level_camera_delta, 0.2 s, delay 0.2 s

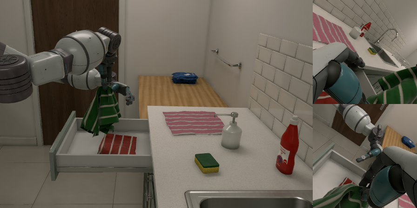R -216 379 1298, 0 100 -2, -8 2 100, 0, tips 22 49 151, 29 69 154, 6 69 153. L -190 498 1469, -21 27 -94, -98 2 22, 115, tips 21 10 153, 30 -126 155, 6 -126 154. Base. Camera 1503, 2 33 94, 100 -5 0

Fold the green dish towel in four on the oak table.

R496500500499467499501t501506498i500494498m500499499 L502506503490504504499t500500499i500500500m500500500 B500500500
